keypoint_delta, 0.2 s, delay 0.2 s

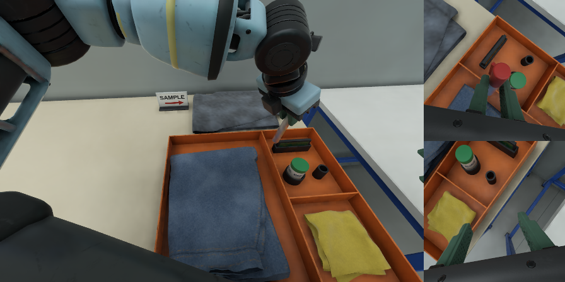R 427 273 180, -33 91 26, 61 0 79, 70. L 183 257 308, 43 87 25, 50 0 -87, 18. Base. Head 16 48. Camera 457, 0 74 67, 100 0 0

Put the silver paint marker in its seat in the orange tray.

R500500500500500500500500500 L554518464518481527523482511 E499500
